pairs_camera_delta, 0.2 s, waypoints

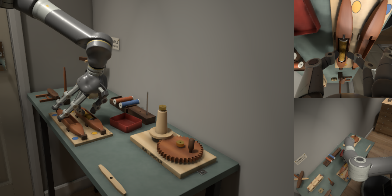R -241 48 1009, -27 82 50, -79 11 -60, 23, tips 0 -24 176, 30 122 159, 0 22 178, -30 124 157. Camera 454, 3 -94 -34

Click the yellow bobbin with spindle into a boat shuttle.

position x=+0 y=+0 z=+0 rotation rx=-0.2 ry=+0.1 rz=-0.1 grip=+1 thumb thumb_x=+0 thumb_y=+0 thumb_z=+0 index index_x=+0 index_y=+3 index_z=-3 middle middle_x=+0 middle_y=-1 middle_z=+0 ring ring_x=+0 ring_y=+0 ring_z=+0
